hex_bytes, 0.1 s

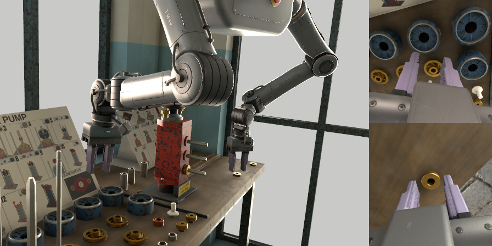R 238 420 1354, 0 100 0, 94 0 33, 41. L -216 317 942, -9 100 -1, 76 7 64, 36. Base. Camera 452, 1 18 98, 100 -7 0

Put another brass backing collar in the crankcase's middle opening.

80A8028468008008009118008008008008008009DA800800800
